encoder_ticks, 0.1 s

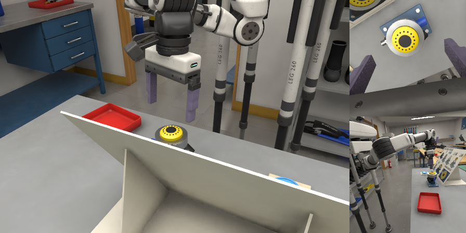R joints 39 107 -79 99 -76 97 64, 734 113 164, 8 -2 -100, -2 -100 1, 104. Torso joints 573. Camera 1105 471 462, -62 -58 -53, -67 74 -3
2490,3268,1153,3179,1187,3146,2780,104,573

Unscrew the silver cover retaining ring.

2471,3254,1110,3149,1214,3128,2791,104,573
